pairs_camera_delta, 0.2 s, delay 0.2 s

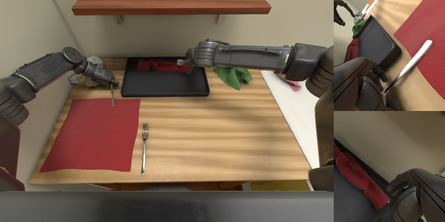R 95 -200 631, -7 35 93, -3 -94 35, 49, tips 12 8 104, 18 70 105, 3 70 105, -11 71 102, -23 73 91. L -278 -118 702, -1 42 91, -100 5 -3, 22, tips 13 -15 90, 13 -64 91, 6 -36 62, -8 -34 55, -18 -33 50. Base. Head 0 57. Camera 1391, 0 -54 -84

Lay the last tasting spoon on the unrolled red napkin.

R: position x=+0 y=+0 z=+0 thumb thumb_x=+0 thumb_y=+0 thumb_z=+0 index index_x=+0 index_y=+0 index_z=+0 middle middle_x=+0 middle_y=+0 middle_z=+0 ring ring_x=+0 ring_y=-1 ring_z=+0 little little_x=+0 little_y=-1 little_z=+0 | L: position x=+0 y=-26 z=-16 rotation rx=+2.8 ry=+0.0 rz=+0.0 grip=+10 thumb thumb_x=+0 thumb_y=+7 thumb_z=+1 index index_x=-1 index_y=-7 index_z=+1 middle middle_x=+0 middle_y=+0 middle_z=+0 ring ring_x=+0 ring_y=+0 ring_z=+0 little little_x=+0 little_y=+0 little_z=+0 | base forward=+0 left=+0 turn_left=+0.0
